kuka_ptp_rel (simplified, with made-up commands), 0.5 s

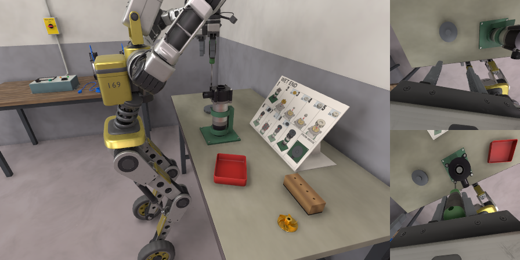R joints 141 13 -109 92 -41 87 88, 357 -9 398, 0 -1 -100, -33 -94 1, 33. L joints 130 48 -104 104 120 -99 28, 391 210 367, 0 -1 -100, -45 -89 0, 58. Torso joints 370. Base. Camera -27 -910 565, 27 83 -49, 95 -32 -2

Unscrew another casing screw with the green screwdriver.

R: PTP_REL {A1 -9.51, A2 1.48, A3 11.94, A4 -0.45, A5 -8.99, A6 7.27, A7 -54.80}
R: GRIP(22.7)
L: PTP_REL {A1 0.00, A2 -0.05, A3 -0.01, A4 -0.07, A5 0.01, A6 -0.01, A7 -0.02}
